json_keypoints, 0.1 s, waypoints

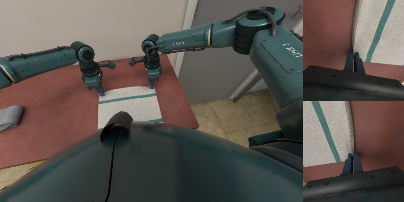R 495 -102 209, -10 2 -100, 99 -4 -10, 5. L 502 146 209, -10 1 -100, -99 3 10, 5. Base. Camera 99 -15 672, 55 -12 -83, -21 -98 0
{"right": {"points": [507.1, -103.6, 327.9, 483.3, -101.2, 209.7, 507.7, -102.2, 207.3]}, "left": {"points": [514.1, 144.8, 328.1, 490.1, 145.9, 209.9, 514.8, 145.1, 207.5]}, "base": [0.0, 0.0, 0.000]}

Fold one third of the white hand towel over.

{"right": {"points": [505.1, -103.8, 324.8, 481.5, -101.4, 206.8, 501.4, -102.2, 204.5]}, "left": {"points": [514.7, 144.5, 325.8, 488.8, 145.9, 208.2, 508.7, 145.2, 205.6]}, "base": [-0.1, -0.2, 0.000]}
